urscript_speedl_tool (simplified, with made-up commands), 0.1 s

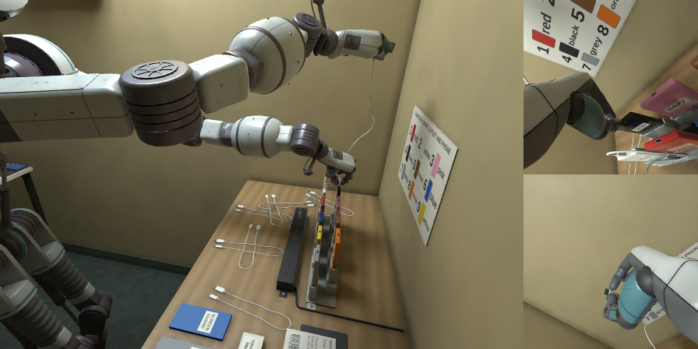R 332 54 941, 61 27 75, 77 0 -63, 2, tips 24 41 133, 27 71 136, 9 56 79. L 299 499 988, 18 85 49, -98 15 10, 0, tips 22 -46 153, 25 -68 155, 8 -56 78. Base. Camera 718, 1 44 90, 100 -2 0

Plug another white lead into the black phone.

right: speedl(in_tool([0.000, 0.000, 0.000, 0.00, 0.00, 0.00]), a=5)
right: rq_move(255)
right: set_thumb([0.000, 0.000, 0.000])
right: set_index([0.000, 0.000, 0.000])
right: set_middle([0.000, 0.000, 0.000])
left: speedl(in_tool([0.018, 0.006, -0.004, 0.12, -0.50, 0.02]), a=5)
left: rq_move(255)
left: set_thumb([0.000, 0.000, 0.000])
left: set_index([0.000, 0.000, 0.000])
left: set_middle([0.000, 0.000, 0.000])
set_base([0.000, 0.000, 0.00])
